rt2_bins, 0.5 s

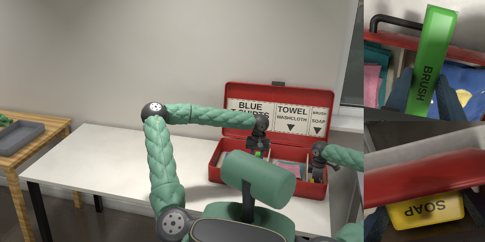R 802 -234 30, 0 0 -100, -100 -1 0, 90. L 734 58 166, 0 0 -100, -1 100 0, 31. Base. Camera -812 -110 1146, 84 30 -44, 33 -95 -3

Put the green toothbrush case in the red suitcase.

0 127 128 128 128 128 128 12 128 129 128 128 128 128 188 128 128 128
